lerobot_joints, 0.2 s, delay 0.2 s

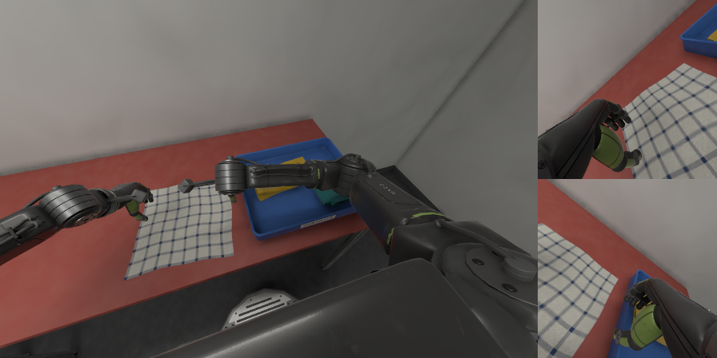R joints 60 19 -77 110 27 -99 83, 458 -9 112, 0 0 -100, 100 -8 0, 50, tips 15 14 124, 21 80 125, 4 79 126, -13 80 122, -28 82 109. L joints 68 65 -84 118 44 -60 59, 475 256 111, 0 0 -100, -100 9 0, 50, tips 15 -14 124, 21 -79 125, 4 -79 125, -12 -79 122, -28 -82 109. Torso joints 466. Base. Camera 96 -20 609, 59 -19 -78, -30 -96 0
{"right_j1.pos": 60.4, "right_j2.pos": 19.1, "right_j3.pos": -76.7, "right_j4.pos": 110.4, "right_j5.pos": 26.7, "right_j6.pos": -99.0, "right_j7.pos": 82.9, "right_grip.pos": 52, "right_thumb_x.pos": 15.1, "right_thumb_y.pos": 14.1, "right_thumb_z.pos": 124.5, "right_index_x.pos": 20.9, "right_index_y.pos": 79.8, "right_index_z.pos": 125.3, "right_middle_x.pos": 4.0, "right_middle_y.pos": 78.9, "right_middle_z.pos": 125.8, "right_ring_x.pos": -12.6, "right_ring_y.pos": 79.8, "right_ring_z.pos": 121.7, "right_little_x.pos": -27.7, "right_little_y.pos": 81.9, "right_little_z.pos": 108.8, "left_j1.pos": 68.3, "left_j2.pos": 65.2, "left_j3.pos": -83.7, "left_j4.pos": 118.0, "left_j5.pos": 44.2, "left_j6.pos": -59.9, "left_j7.pos": 59.0, "left_grip.pos": 52, "left_thumb_x.pos": 15.1, "left_thumb_y.pos": -14.1, "left_thumb_z.pos": 124.3, "left_index_x.pos": 21.1, "left_index_y.pos": -79.3, "left_index_z.pos": 125.4, "left_middle_x.pos": 3.8, "left_middle_y.pos": -79.2, "left_middle_z.pos": 125.3, "left_ring_x.pos": -12.2, "left_ring_y.pos": -79.4, "left_ring_z.pos": 121.9, "left_little_x.pos": -27.7, "left_little_y.pos": -81.9, "left_little_z.pos": 109.4, "t1.pos": 466.3, "forward.pos": 0.0, "left.pos": 0.0, "turn_left.pos": 0.0}

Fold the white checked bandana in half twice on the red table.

{"right_j1.pos": 58.8, "right_j2.pos": 10.5, "right_j3.pos": -78.8, "right_j4.pos": 105.9, "right_j5.pos": 23.3, "right_j6.pos": -101.9, "right_j7.pos": 86.0, "right_grip.pos": 52, "right_thumb_x.pos": 15.0, "right_thumb_y.pos": 13.3, "right_thumb_z.pos": 124.3, "right_index_x.pos": 20.7, "right_index_y.pos": 79.9, "right_index_z.pos": 125.2, "right_middle_x.pos": 4.0, "right_middle_y.pos": 78.9, "right_middle_z.pos": 125.7, "right_ring_x.pos": -12.4, "right_ring_y.pos": 79.5, "right_ring_z.pos": 121.4, "right_little_x.pos": -27.7, "right_little_y.pos": 82.0, "right_little_z.pos": 108.8, "left_j1.pos": 65.6, "left_j2.pos": 73.6, "left_j3.pos": -83.8, "left_j4.pos": 118.2, "left_j5.pos": 45.9, "left_j6.pos": -52.5, "left_j7.pos": 53.8, "left_grip.pos": 52, "left_thumb_x.pos": 15.2, "left_thumb_y.pos": -13.7, "left_thumb_z.pos": 124.8, "left_index_x.pos": 21.1, "left_index_y.pos": -79.3, "left_index_z.pos": 125.7, "left_middle_x.pos": 4.2, "left_middle_y.pos": -79.2, "left_middle_z.pos": 125.9, "left_ring_x.pos": -12.2, "left_ring_y.pos": -79.5, "left_ring_z.pos": 121.9, "left_little_x.pos": -27.6, "left_little_y.pos": -81.9, "left_little_z.pos": 109.3, "t1.pos": 466.3, "forward.pos": 0.0, "left.pos": 0.1, "turn_left.pos": 0.0}
